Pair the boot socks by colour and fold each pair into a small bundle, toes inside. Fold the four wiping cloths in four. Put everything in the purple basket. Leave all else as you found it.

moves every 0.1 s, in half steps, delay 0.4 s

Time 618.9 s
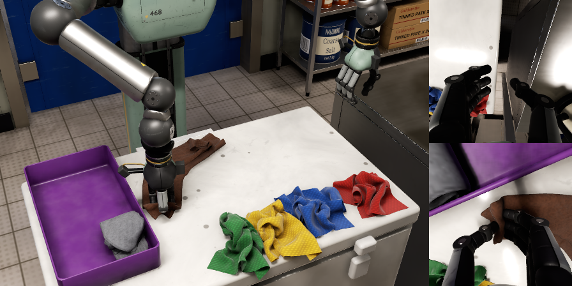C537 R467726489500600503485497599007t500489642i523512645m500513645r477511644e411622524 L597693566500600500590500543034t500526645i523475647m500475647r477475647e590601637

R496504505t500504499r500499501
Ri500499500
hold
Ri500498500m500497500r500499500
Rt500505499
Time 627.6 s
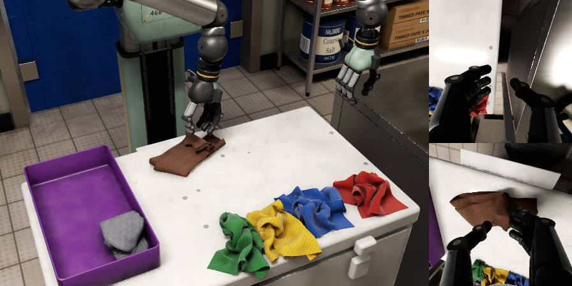C537 R488710549484598485571522567030t500475645i523523647m500523647r477523646e443601537 L597693566500600500590500543034t500526645i523475647m500475647r477475647e590601637

R474478479506494496500e452484492
R467480474506492496500
R461480468506492496500
R455480461506494496500
R448482456504494495500
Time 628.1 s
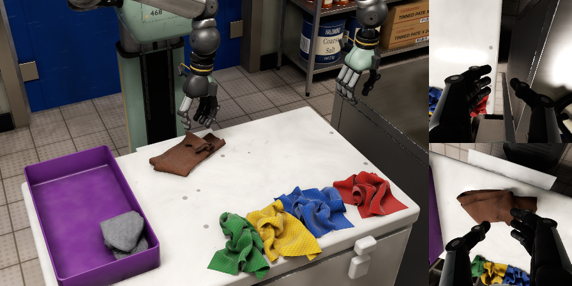C537 R486704547489599489568516571036t500472645i523526647m500526647r477526647e433598535 L597693566500600500590500543034t500526645i523475647m500475647r477475647e590601637

R444484451504492495500
R439484447507492494500e419502499
R434486442506494496500e416502502
R429488438504494495500e419506505
R425490433504492495500e418512507
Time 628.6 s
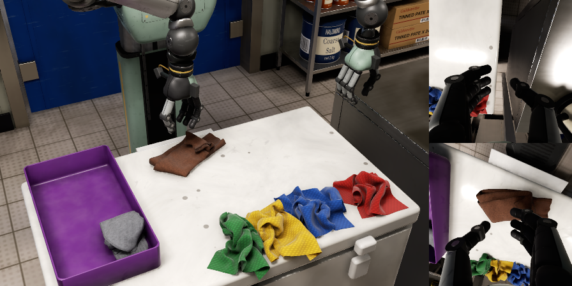C537 R473699535494600493563509577036t500472645i523526647m500526647r477526647e410595533 L597693565500600500590500543034t500526645i523475647m500475647r477475647e590601637

R422492429506492496500e424514509
R425494433506494496500e436516510
R452496458
hold
R500498500
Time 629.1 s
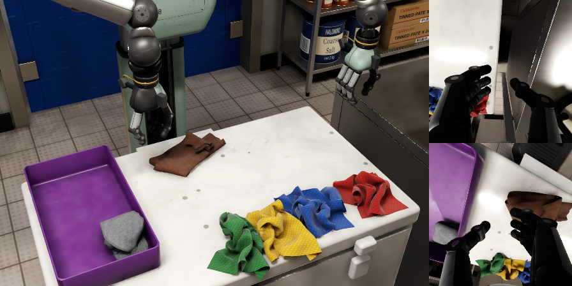C537 R456696520499600498559502581036t500472645i523526647m500526647r477526647e391596534 L597693566500600500590500543034t500526645i523475647m500475647r477475647e590601637

hold
R502500505500498500500t500499500i500501500m500501500r500501500
R516514519503496497500
R534526534508494495500
R542532542511492494500
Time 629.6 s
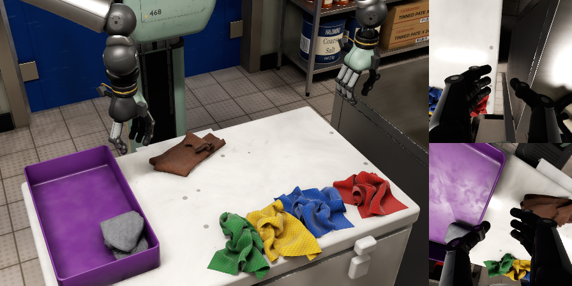C537 R448696512500600500557500582036t500472645i523526647m500526647r477526647e382598535 L597693565500600500590500543034t500526645i523475647m500475647r477475647e590601637

R541532539511492494500
R537530538511492494500e523538479
R534530534511492494500
R529530530509492493500
R524526526509492493500
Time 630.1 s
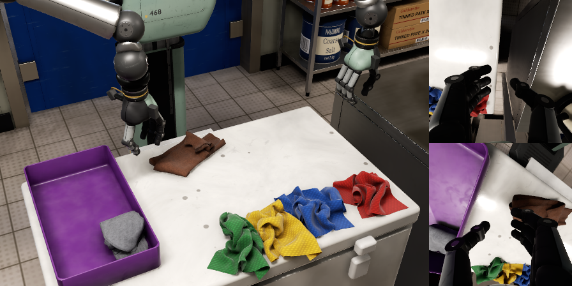C537 R457703520504600507552492585037t500472645i523527647m500527647r477527647e387602532 L597693565500600500590500543034t500526645i523475647m500475647r477475647e590601637

R519526522511492494500
R513526516511494494500
R508524512508494497500
R503522510503496497500
R501522509
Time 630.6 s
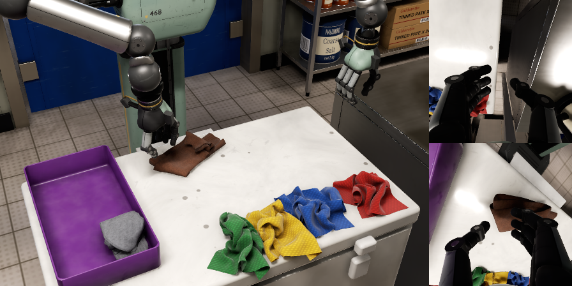C537 R464710527508598516545482587037t500471645i523527647m500527647r477527647e390609529 L597693565500600500590500543034t500526645i523475647m500475647r477475647e590601637

R500522506
R500520504
R500518506
R500518506
R500518504
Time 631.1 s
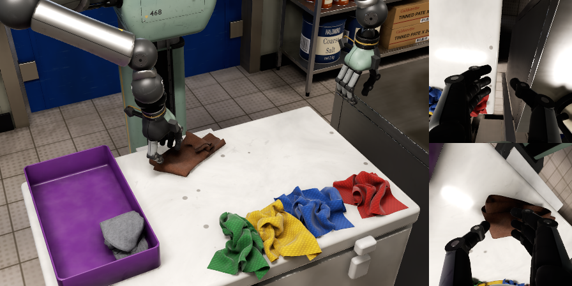C537 R466717530510597521542477588037t500471645i523527647m500527647r477527647e392614527 L597693565500600500590500543034t500526645i523475647m500475647r477475647e590601637

R499518502
R499514502
R499508502
hold
hold
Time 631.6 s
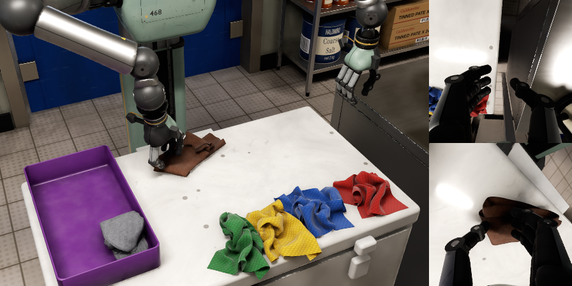C537 R467722530510597521542477588037t500471645i523527647m500527647r477527647e393617526 L597693565500600500590500543034t500526645i523475647m500475647r477475647e590601637

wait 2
R497500501
R497502501
R499504502
R499504502
hold
R497502501
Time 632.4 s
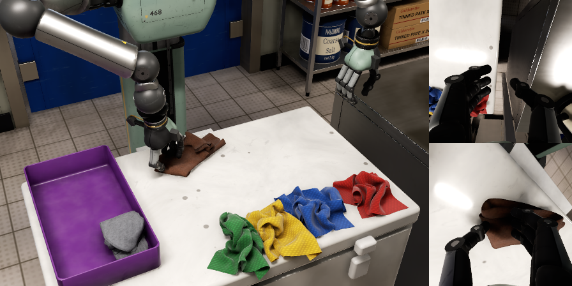C537 R467724530510597521542477588037t500472645i523527647m500527647r477527647e394618525 L597693565500600500590500543034t500526645i523475647m500475647r477475647e590601637

Rt500499500
R499502504t500501500i500499500m500498500r500499500
Rt500506499i500497499m500496499r500497499
R500502506t500510498i500495499m500494499r500495499
R502502507t500513496i500493498m500493498r500493498
Rt500511497i500493499m500494499r500493499
R500500506t500508498i500494499m500494499r500494499
R500500506t500506499m500495499r500495500
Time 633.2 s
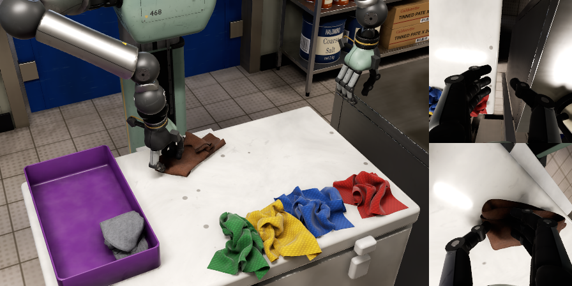C537 R467725530510597521542477588032t500475644i523525646m500525646r477525646e394619525 L597693565500600500590500543034t500526645i523475647m500475647r477475647e590601637

R500502506t500505499i500496500m500495499r500496500
R500502504t500504499i500496500m500496499r500496500
R500502504t500504500i500496500m500496500r500496500
R500502504m500496500
R500502506t500504499i500497499m500495499r500496499
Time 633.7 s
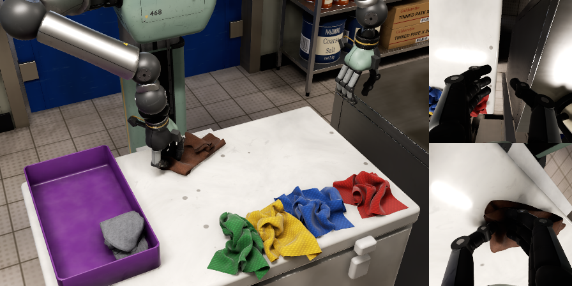C537 R467725532510597521542477588012t500487641i523517645m500517645r477517645e394619525 L597693565500600500590500543034t500526645i523475647m500475647r477475647e590601637

R500502506t500505499i500497500m500495499r500496499
R500502506m500495499r500496499
Ri500498500
R500504504t500505499i500498500m500495499r500496500
R500504506i500498500m500494499
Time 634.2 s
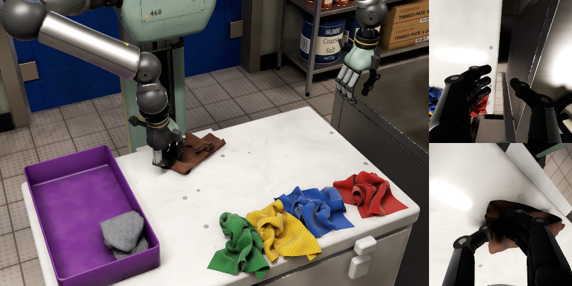C537 R468726533510597521542477588007t500489642i523513645m500514645r477514645e395620525 L597693566500600500590500543034t500526645i523475647m500475647r477475647e590601637

R500502506t500506498r500496499
R500502506i500497499m500493498r500496499
Rt500506498
R499504504
R499502504t500506498r500497499
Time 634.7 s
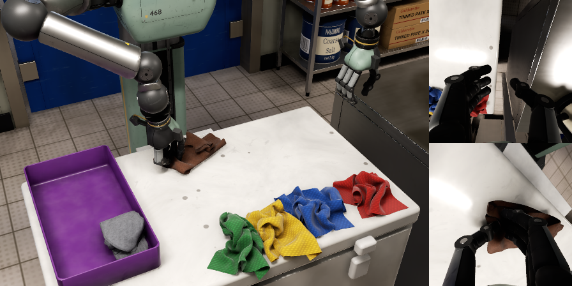C537 R468726534510597521541477588005t500491642i523510645m500514646r477512645e395620525 L597693566500600500590500543034t500526645i523475647m500475647r477475647e590601637

R499502504
R499504504m500493498
Ri500498500r500497499
hold
Rt500506497
Rt500507497r500496499
hold
R499496502
R499492502499502502500
R499490504497504501500m500492498
R499486504
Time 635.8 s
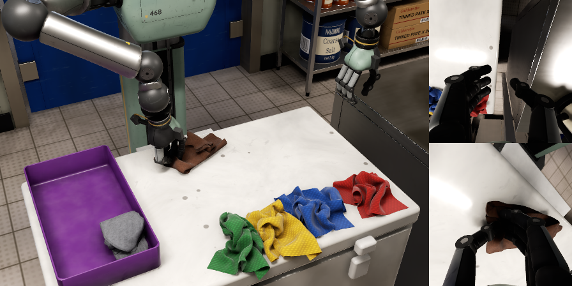C537 R469726534510597521542477588004t500491642i523508645m500513646r477510645e395620525 L597693566500600500590500543034t500526645i523475647m500475647r477475647e590601637

R500480504497504503500
R501478503494504504500i500498499
R505476504492506503500
R506474507492508505500
R507474509489508506500
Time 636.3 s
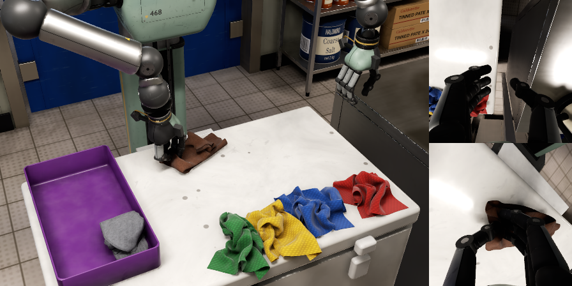C537 R469723535509598519544479587003t500492642i523508645m500513647r477508645e395618525 L597693565500600500590500543034t500526645i523475647m500475647r477475647e590601637

R509474510489508506500i500499500
R508476512490508505500
R510476513490510505500
R512478513490510509500
R516480515489512511500
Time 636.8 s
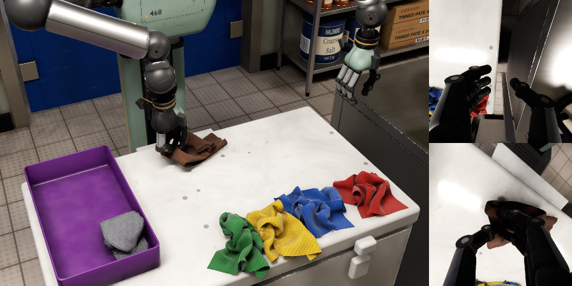C537 R471717536506599511550487586003t500492642i523507644m500513647r477508645e398614526 L597693565500600500590500543034t500526645i523475647m500475647r477475647e590601637

R518482515487514510500
R520482516487512510500
R521484519487512510500e568478513
R520490521487514510500e572474519
R520494521487514510500r500498500e573468526
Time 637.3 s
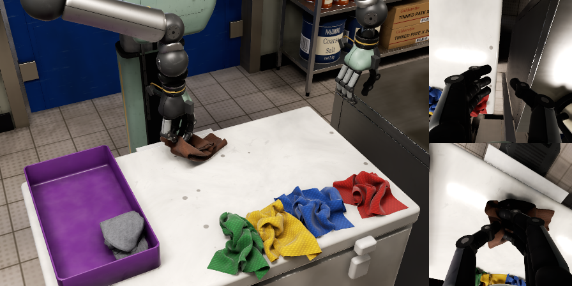C537 R474711539499600501559499581003t500492642i523507645m500513647r477508645e407609527 L597693565500600500590500543034t500526645i523475647m500475647r477475647e590601637

R521498519488516508500e569474527
R521500519489516506500t500507498
R520504521489516506500m500492497e559496519
R520508521490516505500r500498499e564488529
R521508519490516505500t500507497i500498500m500491497e562488533
